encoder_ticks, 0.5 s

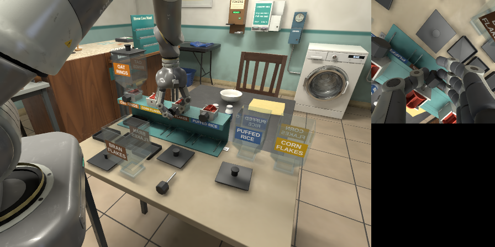R joints -12 43 43 97 -54 64 -113, 478 392 162, 2 -1 -100, -97 24 -2, 16, tips 0 -20 175, 30 14 176, 0 19 177, -30 21 178. Torso joints 756. Base. Camera 224 -300 512, 35 80 -48, 91 -40 0
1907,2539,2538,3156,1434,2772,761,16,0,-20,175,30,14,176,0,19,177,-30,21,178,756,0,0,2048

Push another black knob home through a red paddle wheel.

1895,2554,2532,3124,1429,2787,747,1,0,-11,172,30,14,176,0,14,177,-30,10,175,756,0,0,2048
